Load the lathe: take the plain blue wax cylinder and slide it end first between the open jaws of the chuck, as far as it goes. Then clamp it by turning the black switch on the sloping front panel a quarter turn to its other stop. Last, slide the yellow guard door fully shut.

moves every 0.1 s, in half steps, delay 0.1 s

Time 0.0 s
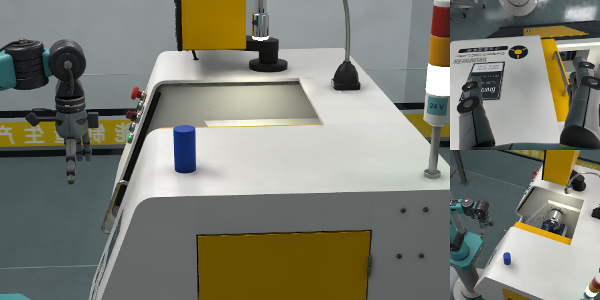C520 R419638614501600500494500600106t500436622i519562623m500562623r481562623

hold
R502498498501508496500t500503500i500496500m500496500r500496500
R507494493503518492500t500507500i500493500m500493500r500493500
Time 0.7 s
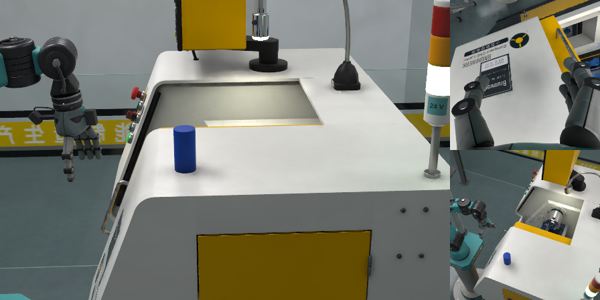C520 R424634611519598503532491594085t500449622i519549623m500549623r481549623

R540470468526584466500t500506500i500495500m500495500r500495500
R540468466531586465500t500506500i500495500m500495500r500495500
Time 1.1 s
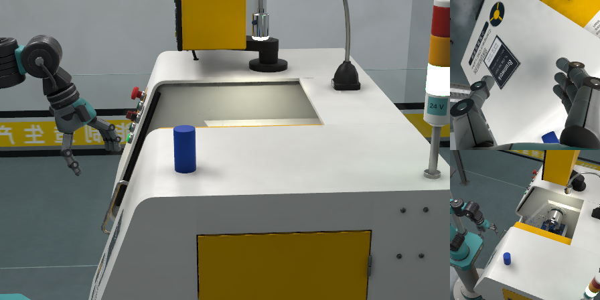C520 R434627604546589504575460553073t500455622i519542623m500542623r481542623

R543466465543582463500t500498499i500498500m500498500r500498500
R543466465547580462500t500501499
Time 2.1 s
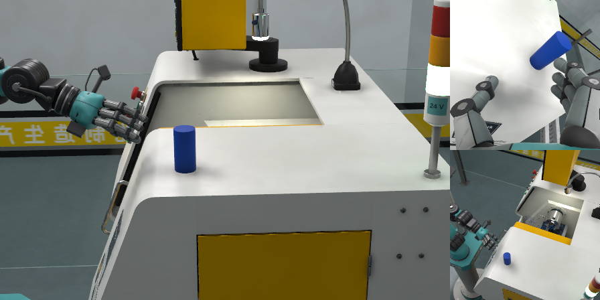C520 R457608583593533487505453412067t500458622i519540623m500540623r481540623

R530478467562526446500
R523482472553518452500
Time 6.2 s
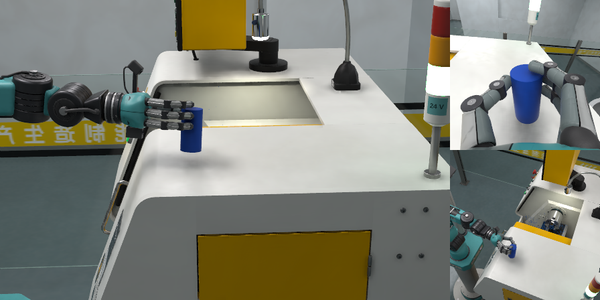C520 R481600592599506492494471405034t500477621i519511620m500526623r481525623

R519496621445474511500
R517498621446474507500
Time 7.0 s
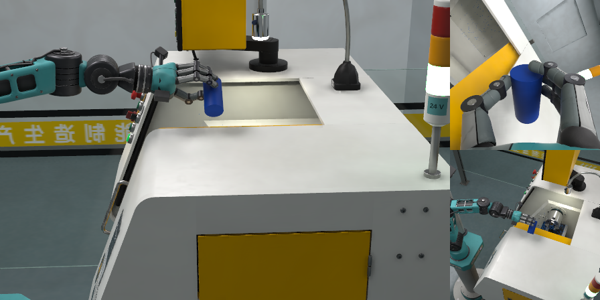C520 R489603644597517517522409465034t500477621i519512620m500526623r481525623

R526546604414478491500
R531556591406480490500t500518494m500485496
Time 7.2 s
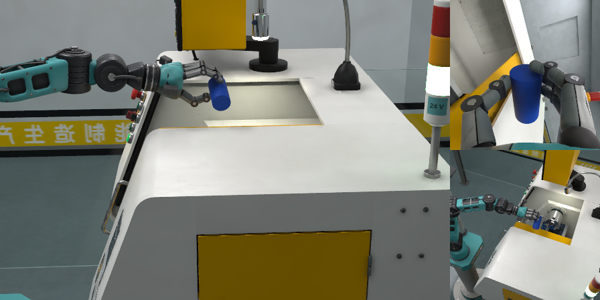C520 R492608655596520519521402497034t500476621i519512621m500525623r481524623

R530564572402482489500r500486496
R530570550400482491500t500518494
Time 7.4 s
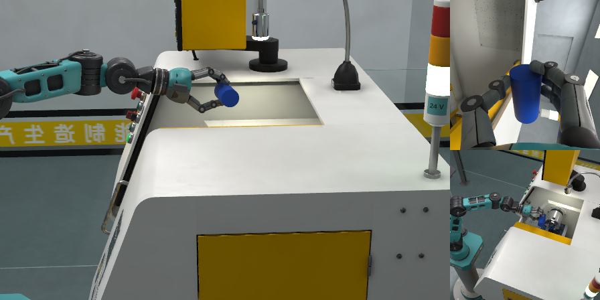C520 R496615663596523517516407533034t500476621i519513621m500525623r481524623

R529572533400484493500i500501500r500487497
R526574523400484493500
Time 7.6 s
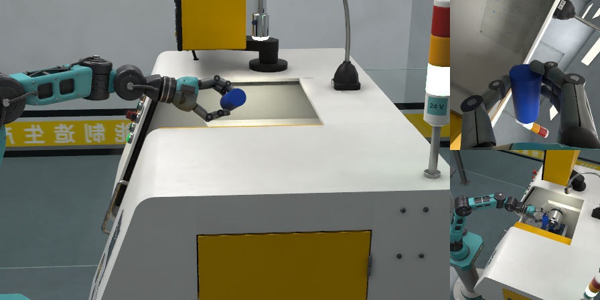C520 R499623667596526514511425566034t500476621i519513621m500525623r481524623

R522574514401482495500
R521576506399480499500
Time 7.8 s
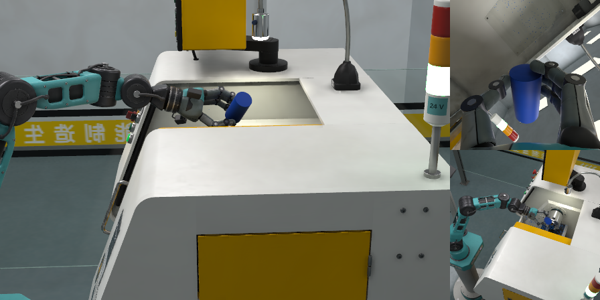C520 R502631669595529510505454589034t500476621i519513621m500525623r481525623

R518574499401478499500
R517572497400476501500
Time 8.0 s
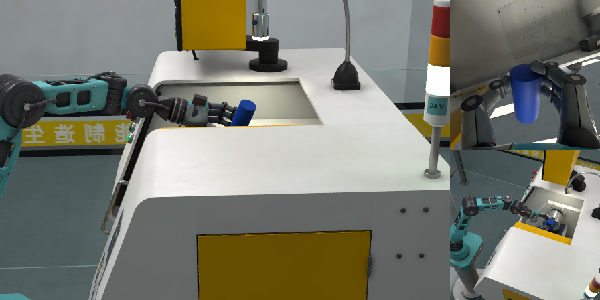C520 R504639669595531506497490599034t500476621i519513621m500525623r481525623

R515570495402474501500
R515570495402472503500
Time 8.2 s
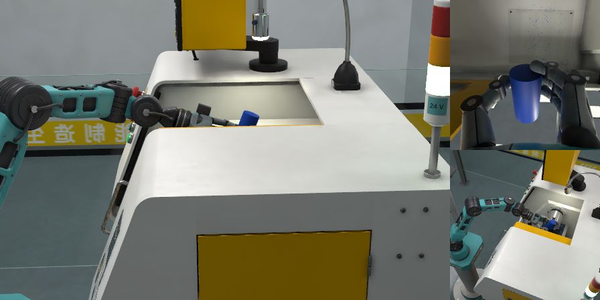C520 R505647669594534503488526596034t500476621i519513621m500525623r481525623

R516568493404470504500
R515570495406466504500
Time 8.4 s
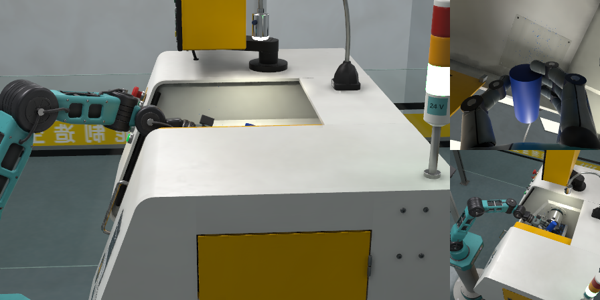C520 R507654668593536501477558578034t500476621i519513621m500525623r481525623

R515570496408460504500
R516568501412458503500
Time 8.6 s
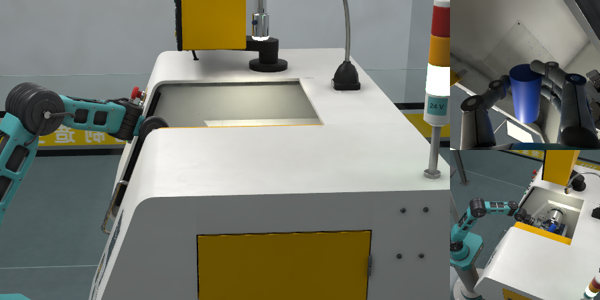C520 R509662667593538501467580551034t500476621i519513621m500525623r481525623

R515564505420458502500
R513552506437464501500
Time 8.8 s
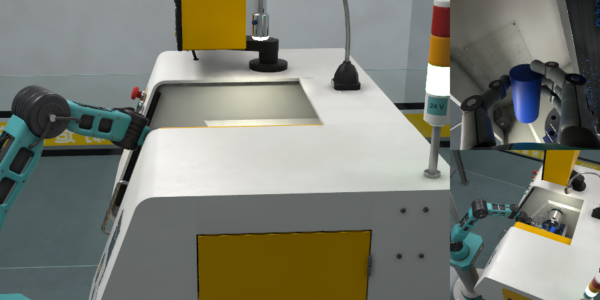C520 R511669668592539504461590519034t500476621i519513621m500525623r481525623

R511538506455472500500
R507520505476482500500
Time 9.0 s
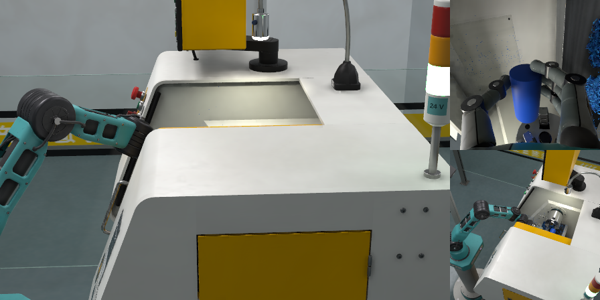C520 R512673669591540507460592498034t500476621i519513621m500525623r481525623

hold
R500502500498498500500
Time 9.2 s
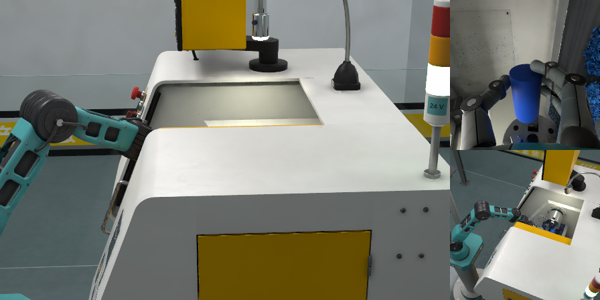C520 R512674669591541508460591493034t500476621i519513621m500525623r481525623

hold
hold
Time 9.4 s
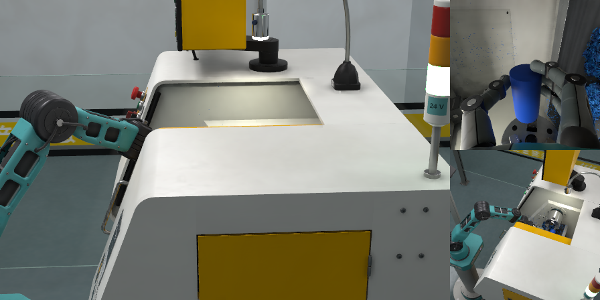C520 R512674669591540508460591493034t500476621i519513621m500525623r481525623

R498498502
R493498503
R491498505
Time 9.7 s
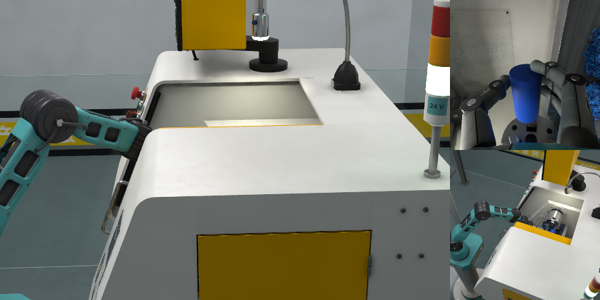C520 R512674669591540508460591493034t500476621i519513621m500525623r481525623

R489498504
R489498504
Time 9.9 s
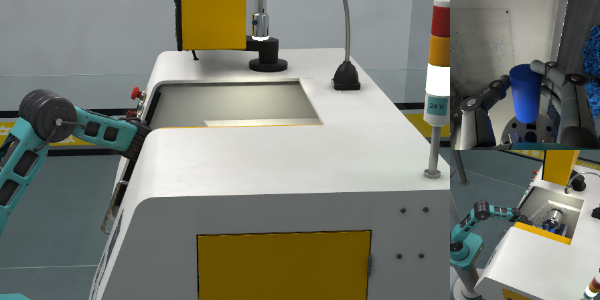C520 R511674670591540508460591493034t500476621i519513621m500525623r481525623

R491498507
R491498507
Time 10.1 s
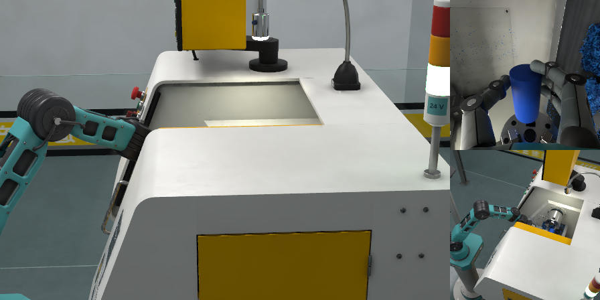C520 R510674670591540508460591493034t500476621i519513621m500525623r481525623

R489498506
R491498507
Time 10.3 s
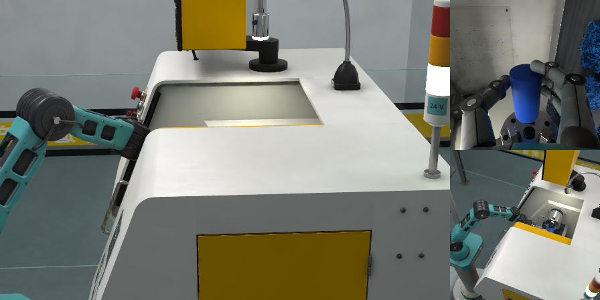C520 R509674671591540508460591493034t500476621i519513621m500525623r481525623

R493500507t500517495r500486496
R493500505
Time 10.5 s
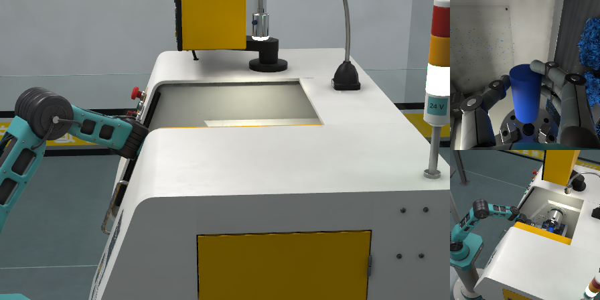C520 R508674672591540508460591493034t500476621i519513621m500525623r481525623

R493500507
R495498507
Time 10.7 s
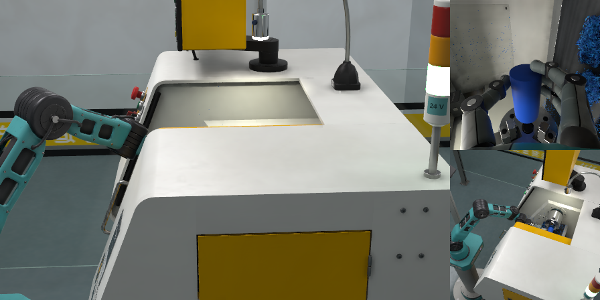C520 R507674672591540508460591493034t500476621i519513621m500525623r481525623

R497500508
R498500510
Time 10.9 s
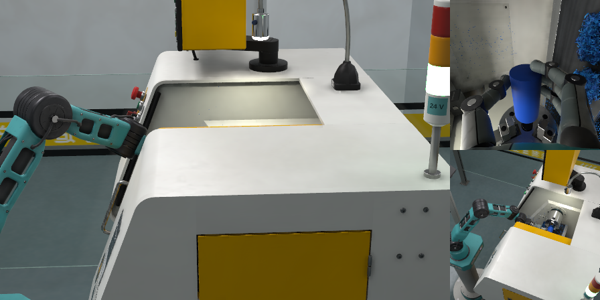C520 R507674673591540508460591493034t500476621i519513621m500525623r481525623

R498500510
R498500510
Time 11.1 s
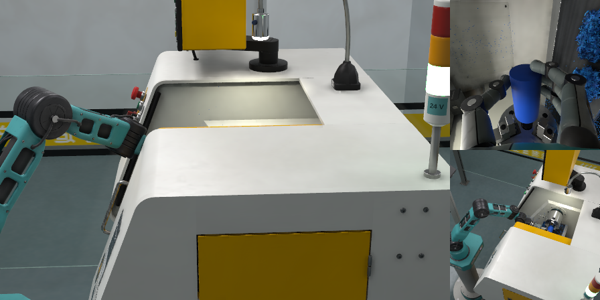C520 R506674674591540508460591493034t500476621i519513621m500525623r481525623

R500500510
R500502512
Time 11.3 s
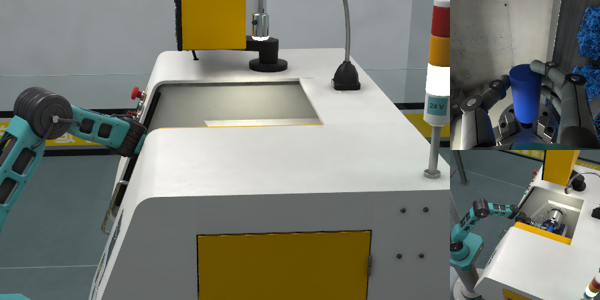C520 R506674675591541508460591493034t500476621i519513621m500525623r481525623

R500502510
R498502510
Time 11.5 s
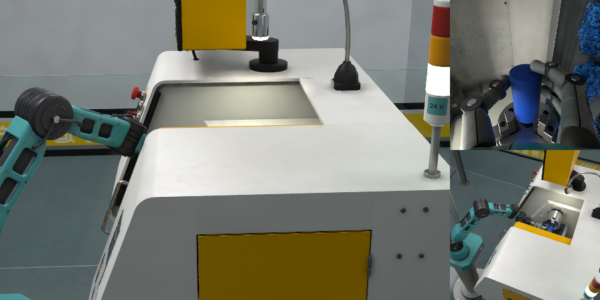C520 R506674676591540508460591493034t500476621i519513621m500525623r481525623

R498502510
R500502512
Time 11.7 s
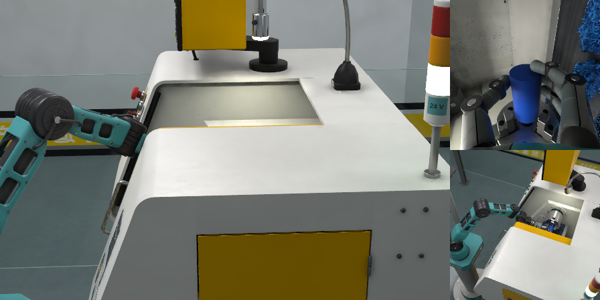C520 R506674677591541508460591493034t500476621i519513621m500525623r481525623

R500502510
R500500510
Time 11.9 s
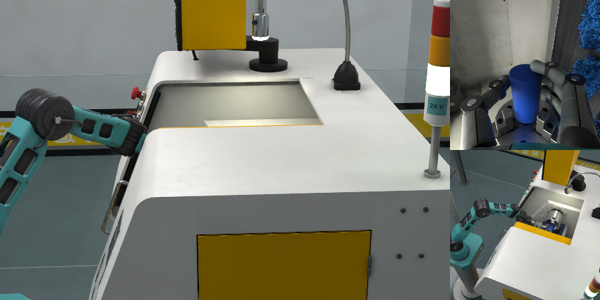C520 R506675679591541508460591493034t500476621i519513621m500525623r481525623

R498500510
R498502510
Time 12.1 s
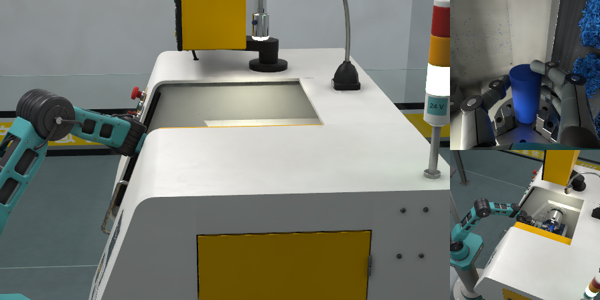C520 R506675680591541508460591493034t500476621i519513621m500525623r481525623

R498502512
R500502512
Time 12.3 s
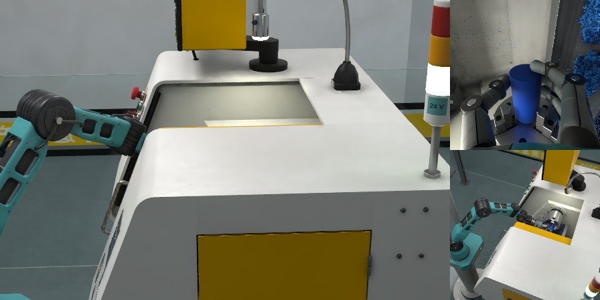C520 R506675681591541508460591493034t500476621i519513621m500525623r481525623

R500500510
R500500510
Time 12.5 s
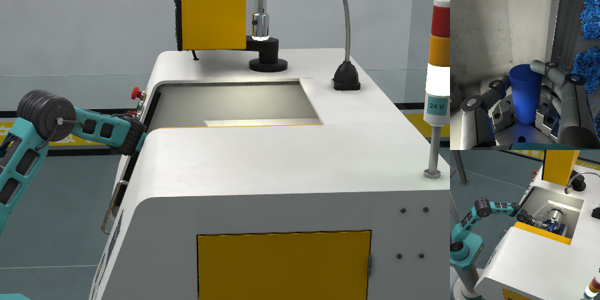C520 R506675682591541508460591493034t500476621i519513621m500525623r481525623

R498500510
R498500512
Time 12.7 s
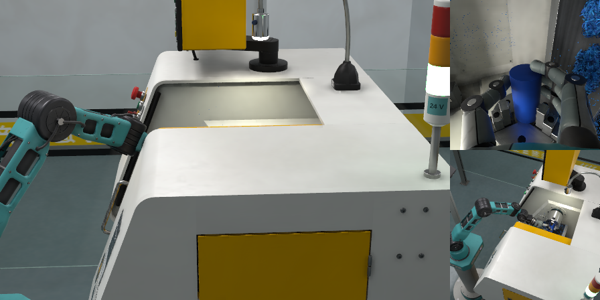C520 R506675683591541508460591493034t500476621i519513621m500525623r481525623

R500500500
hold
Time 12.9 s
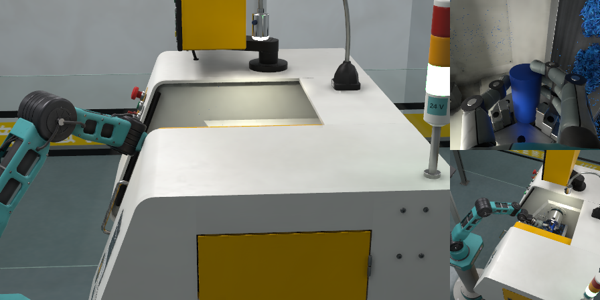C520 R506675683591541507460591493034t500476621i519513621m500525623r481524623

hold
hold
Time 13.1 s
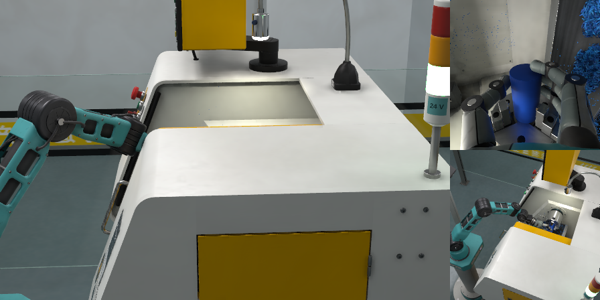C520 R506675683591541508460591493034t500476621i519513621m500525623r481524623

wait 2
R498502502
R498504502
hold
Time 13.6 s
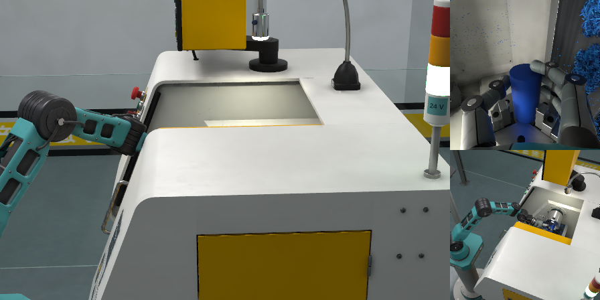C520 R506675683591540508460591493034t500476621i519513621m500525623r481524623

hold
Rt500516495
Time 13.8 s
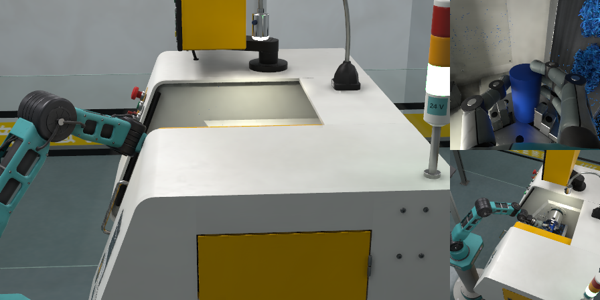C520 R506676683591540508460591493034t500476621i519513621m500525623r481524623

hold
Rt500512497m500489497r500490497
Rt500504499m500496499r500497499
Rt500499500m500501500r500501500
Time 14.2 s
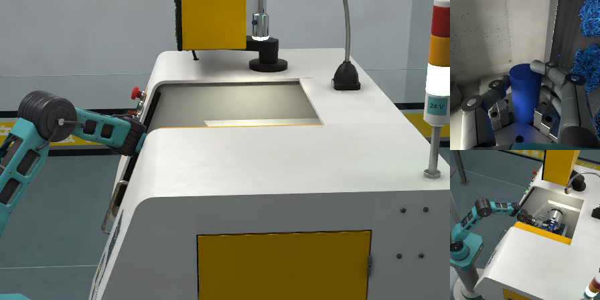C520 R506676683591540508460591493035t500476622i519513621m500526623r481525623

Ri500501500
Rt500499500i500502500m500501500r500501500
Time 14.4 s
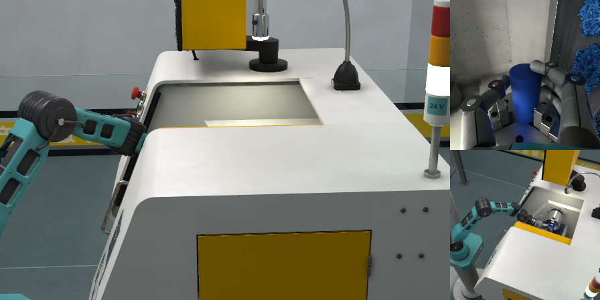C520 R506676683591540508460591493038t500474622i519514621m500527623r481526623

hold
Rt500497500i500504500m500503500r500503500
Rt500493500i500510501m500506500r500506500
Rt500490500i500517502m500509500r500509500
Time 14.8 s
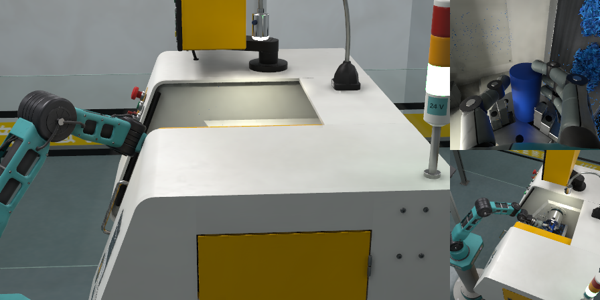C520 R506676683591540508460591493040t500473622i519516621m500528623r481528623

Rt500491500i500516502
Ri500512501m500504500r500504500
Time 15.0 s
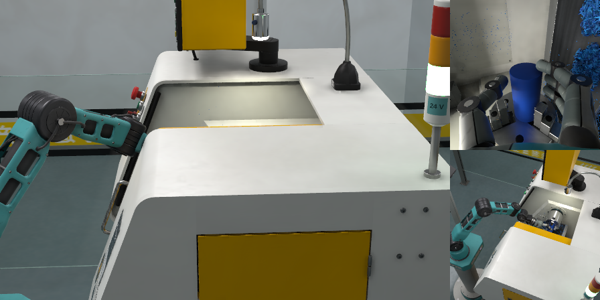C520 R506676683591540508460591493051t500468622i519526622m500534623r481533623

Rm500501500
hold
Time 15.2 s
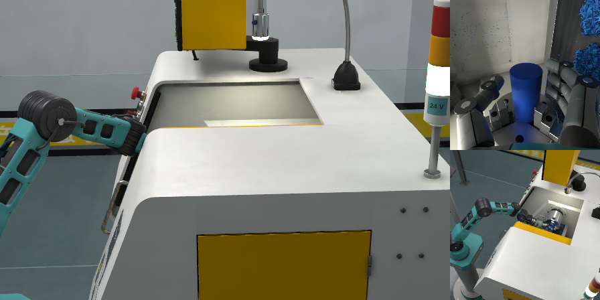C520 R506676683591540508460591493056t500465622i519533623m500536623r481535623

hold
hold
R485496495502502500500
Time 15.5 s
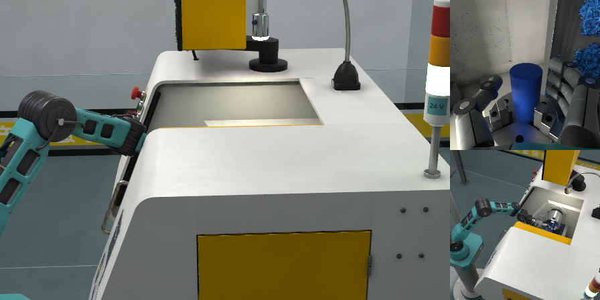C520 R506676683591541508460591493057t500464622i519535623m500536623r481535623

R467488490504506503500
R440476481511518508500
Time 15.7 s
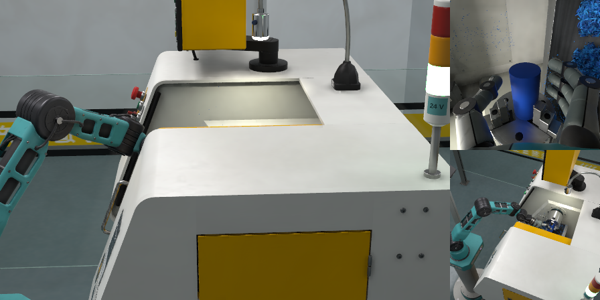C520 R502674682591541507459591495057t500464622i519535623m500536623r481535623

R419466476520532514500
R401452483532546514500
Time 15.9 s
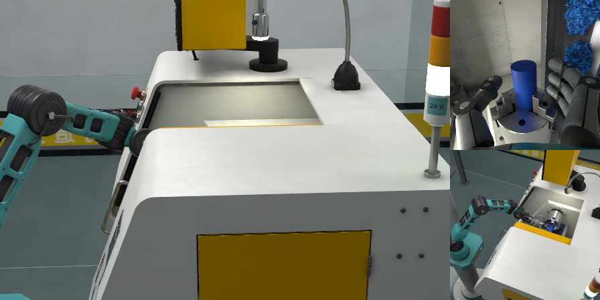C520 R494671679589545500455589506057t500464622i519535623m500536623r481535623

R393444496541556511500
R388440515550556507500
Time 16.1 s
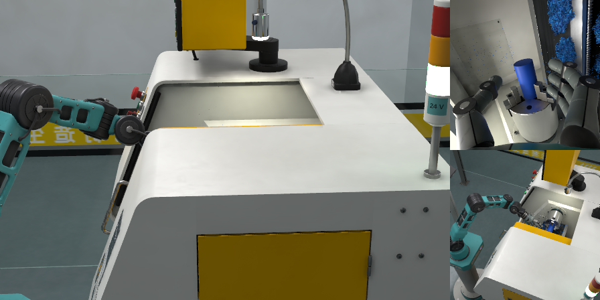C520 R482665678586550490455585528057t500464622i519535623m500536623r481535623

R389440531554552503500
R392444546559548498500
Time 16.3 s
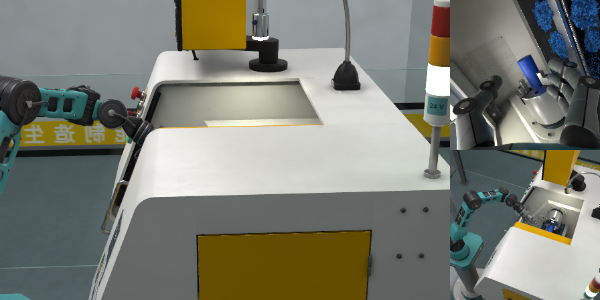C520 R470659681583553485461576553057t500464622i519535623m500536623r481535623

R396450559562544495500
R397456567566540491500
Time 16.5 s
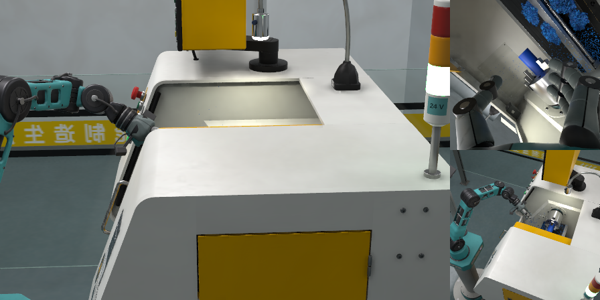C520 R459654687582555484473562574057t500464622i519535623m500536623r481535623

R400460572571538490500
R405462579577538489500
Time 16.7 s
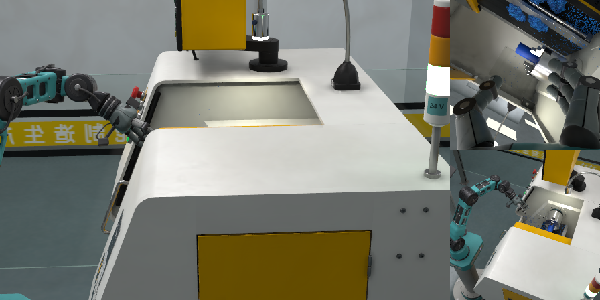C520 R448649695582556487486540590057t500464622i519535623m500536623r481535623

R412468586581538488500
R419476593590538487500
